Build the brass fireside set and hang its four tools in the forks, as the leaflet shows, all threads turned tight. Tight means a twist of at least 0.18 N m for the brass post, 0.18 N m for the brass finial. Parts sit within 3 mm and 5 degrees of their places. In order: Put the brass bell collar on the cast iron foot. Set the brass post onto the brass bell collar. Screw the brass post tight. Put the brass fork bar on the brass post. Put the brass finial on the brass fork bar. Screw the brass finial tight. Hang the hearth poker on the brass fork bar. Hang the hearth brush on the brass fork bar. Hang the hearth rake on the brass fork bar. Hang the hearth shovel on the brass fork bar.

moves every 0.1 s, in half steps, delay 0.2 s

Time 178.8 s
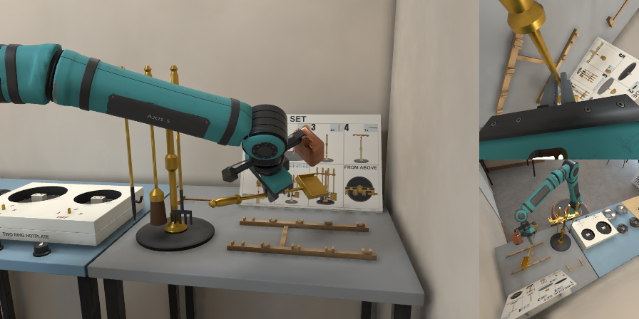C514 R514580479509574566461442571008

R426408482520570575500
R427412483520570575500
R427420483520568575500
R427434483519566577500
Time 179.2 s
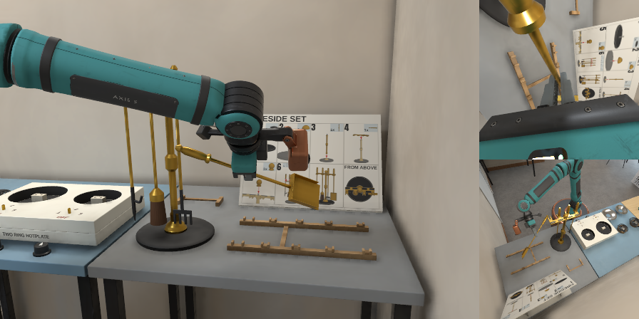C514 R501565476507570571523429567008

R428446481518566579500
R428460481517564580500
R430468482517562578500
R435476489515556572500
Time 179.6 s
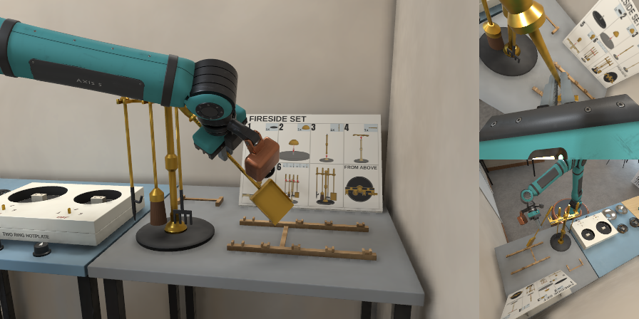C514 R489554473506564577577448538008

R446482498513548564500
R460486510510538551500
R473490520509528537500
R485492524506518522500
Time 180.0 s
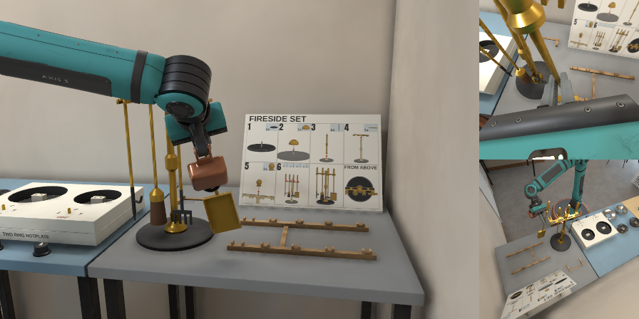C514 R478551472505559580599486504008

R494496527503510511500
R499498522
R502496517
R500496509
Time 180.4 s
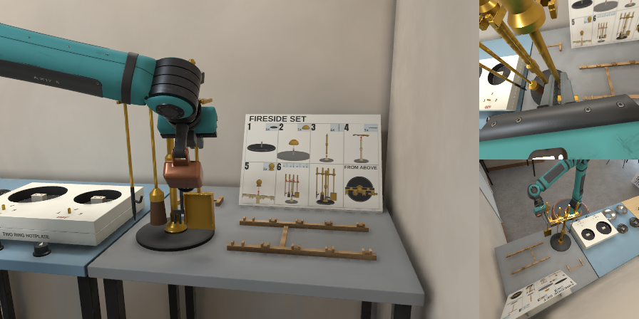C514 R476550476506557582600500493008

hold
hold
hold
hold
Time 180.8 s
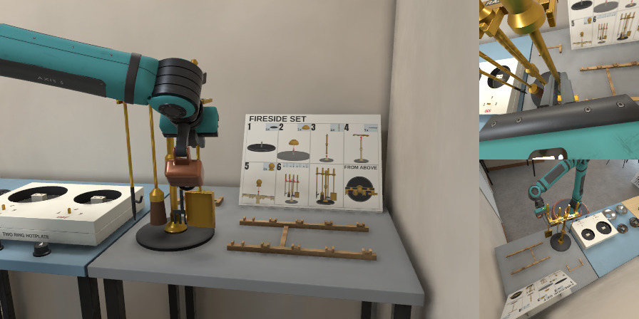C514 R477550478506557582600500493008

R498496499500502500500
R499496502
R501498507
R501498510
R501498510499500502500
R501498510
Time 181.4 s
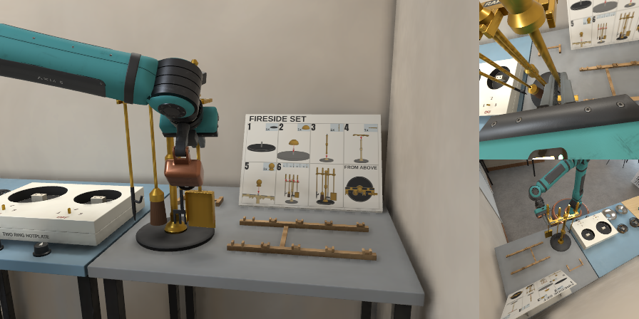C514 R477551479507557582600500492008

R501496510
R500496512
R500496512
R500496512
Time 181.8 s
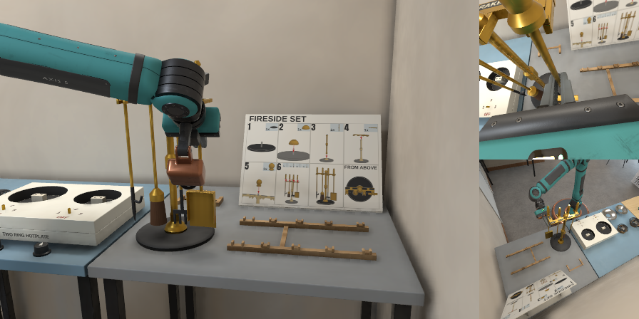C514 R478551481506558581600501492008

R500496512
R500496512
R500498512
R500498512
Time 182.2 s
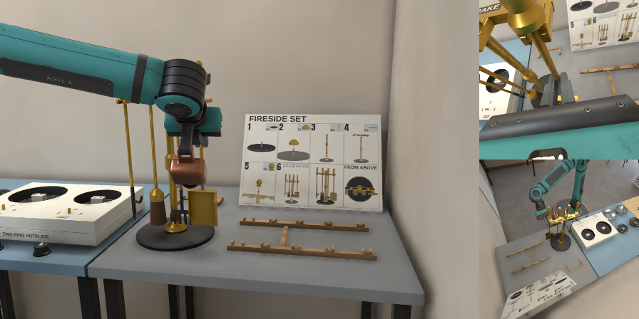C514 R478551483506558581600501492008

R501498510
R501498510
R500500509
R499502506
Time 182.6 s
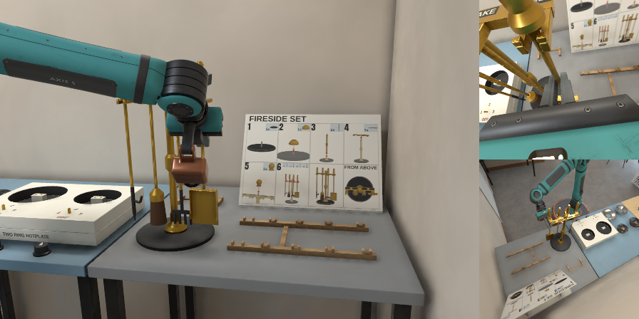C514 R479551486506558581600501492008

R498506504
R497506501
R498506499
R498502499
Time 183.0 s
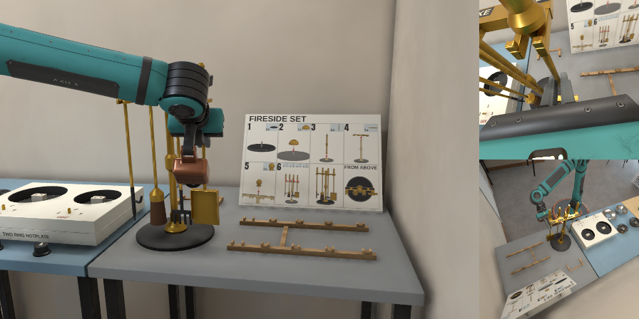C514 R479553487506558581600501492008

R498502499
R498496499
hold
hold
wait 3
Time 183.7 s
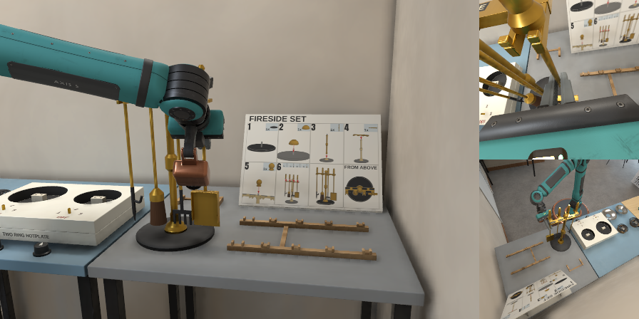C514 R479553487506558581600501492008

R498498499500500500512
hold
hold
R496496498
hold
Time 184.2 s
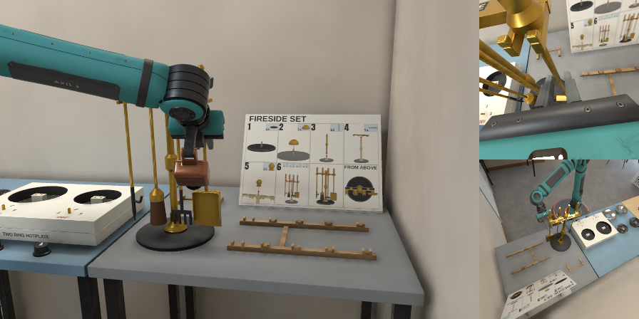C514 R479553487506558581600501492020

hold
hold
R497496494
R494494485500500500504
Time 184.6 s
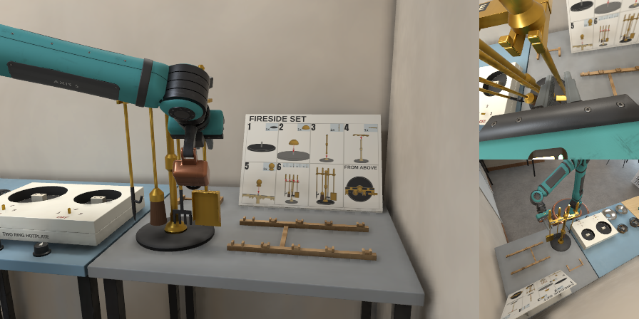C514 R479553487506558581600501492020

R492492473
R490490460500502500514
R487486445
R483480431501500498510
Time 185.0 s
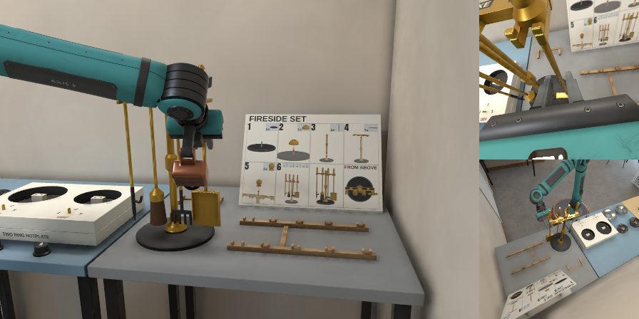C514 R478553483506558581600501492034

R483472420
R482468412500500500506
R481466410
R480464411
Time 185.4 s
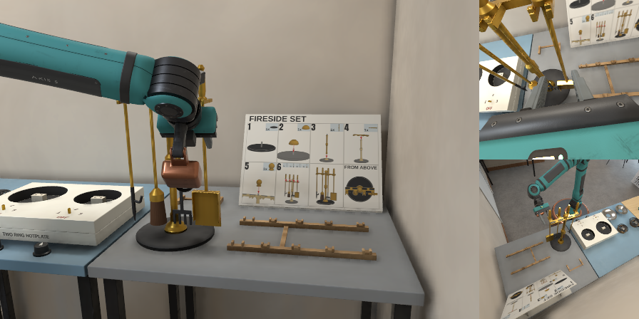C514 R476549470507558581600501491050

R482466421
R485470432
R489478450
R491484467
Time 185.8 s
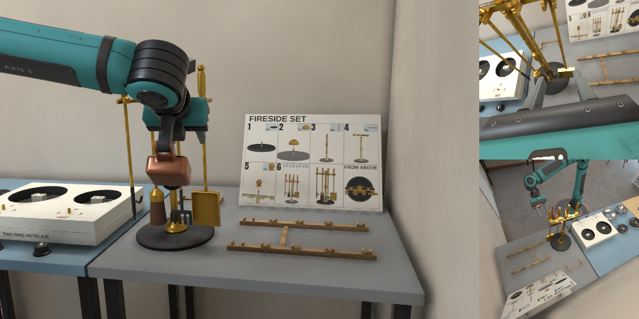C514 R473543456507558581600501491050

R494490483
hold
R497496496
hold
